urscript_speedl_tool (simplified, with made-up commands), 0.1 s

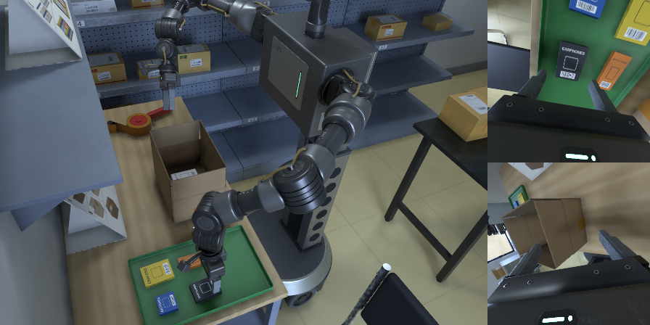R -230 883 1228, 6 81 -59, -33 57 75, 110. L -33 1039 608, 1 100 0, -43 0 90, 81. Base. Camera 1123, 4 68 73, 100 -6 0

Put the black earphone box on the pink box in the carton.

right: speedl(in_tool([0.000, 0.000, 0.000, 0.00, 0.00, 0.00]), a=5)
right: rq_move(1)
left: speedl(in_tool([0.004, -0.003, 0.022, 0.00, 0.00, 0.00]), a=5)
left: rq_move(66)
set_base([0.000, 0.000, 0.00])
